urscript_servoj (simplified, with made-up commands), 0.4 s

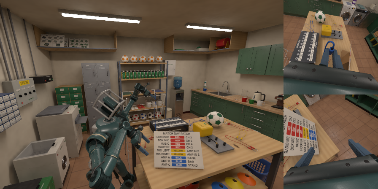R joints 95 56 -52 134 -102 103 -114, 412 -198 333, 72 7 -70, 10 -100 -1, 110. L joints 158 57 -96 105 -92 105 -122, 393 323 542, 78 27 -57, 33 -94 0, 13. Torso joints 388. Base. Camera 537 -875 862, -22 95 -23, 97 22 -1
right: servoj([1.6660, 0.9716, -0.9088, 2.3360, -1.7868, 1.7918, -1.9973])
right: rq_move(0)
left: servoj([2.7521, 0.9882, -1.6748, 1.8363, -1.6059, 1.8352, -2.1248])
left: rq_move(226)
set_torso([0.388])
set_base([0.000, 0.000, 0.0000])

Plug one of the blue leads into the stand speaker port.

left: rq_move(255)
set_base([0.000, 0.000, 0.0005])
